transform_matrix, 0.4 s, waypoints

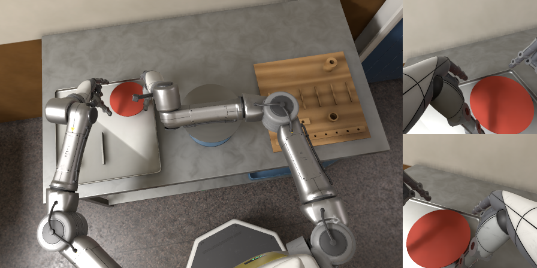R 805 30 64, 14 40 -91, 93 -36 -1, 74, tips 9 -10 133, 16 112 134, 6 47 80, -11 44 71. L 845 151 64, -12 -41 -91, -97 25 1, 74, tips 9 10 133, 16 -112 134, 7 -47 80, -10 -43 71. Base. Camera 261 50 1138, 27 -12 -95, -45 -89 -2
right matrix: 0.336 0.931 0.142 0.805 0.841 -0.364 0.399 0.030 0.423 -0.015 -0.906 0.064; gripper: 0.074; thumb: 0.009 -0.010 0.133; index: 0.016 0.112 0.134; middle: 0.006 0.047 0.080; ring: -0.011 0.044 0.071
left matrix: -0.221 -0.968 -0.117 0.845 -0.878 0.250 -0.407 0.151 0.424 0.013 -0.906 0.064; gripper: 0.074; thumb: 0.009 0.010 0.133; index: 0.016 -0.112 0.134; middle: 0.007 -0.047 0.080; ring: -0.010 -0.043 0.071
base: 0.000 0.000 0.000

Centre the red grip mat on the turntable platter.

right matrix: 0.336 0.931 0.142 0.806 0.841 -0.364 0.400 0.030 0.424 -0.015 -0.906 0.036; ring: -0.011 0.044 0.070
left matrix: -0.221 -0.968 -0.117 0.845 -0.878 0.249 -0.408 0.150 0.424 0.013 -0.906 0.036; gripper: 0.073; middle: 0.007 -0.047 0.081; ring: -0.011 -0.043 0.072
